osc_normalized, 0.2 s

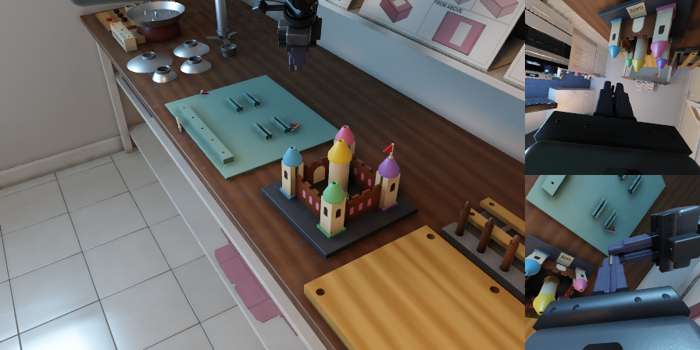R 310 202 278, 10 41 -91, 30 85 42, 4. L 307 225 251, -24 -87 -43, 96 -27 0, 9. Base. Camera 67 -816 748, 11 78 -61, 98 -17 -4

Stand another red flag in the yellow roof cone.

[0.000, 0.000, 0.000, 0.000, 0.000, 0.000, 1.00, 0.000, 0.000, 0.000, 0.000, 0.000, 0.000, 0.37, 0.000, 0.000, 0.000]
